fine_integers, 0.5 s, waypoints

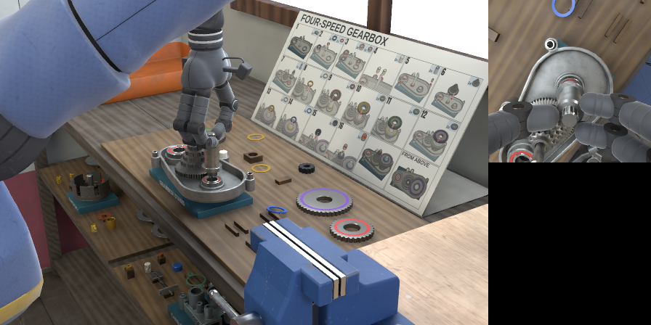R 560 -147 137, 0 0 -100, -99 -13 0, 16, tips 0 -21 159, 15 18 161, -15 16 160. Base. Camera -299 -922 597, 71 58 -40, 62 -78 -2
55954,-14650,13715,-23608,20717,-48,1603,0,-2113,15945,1517,1841,16087,-1517,1639,16035,0,0,0

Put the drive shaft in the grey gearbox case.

55696,-14165,13583,-23611,20701,-41,186,0,-851,15212,1517,717,15468,-1517,739,15635,-10,-7,-8
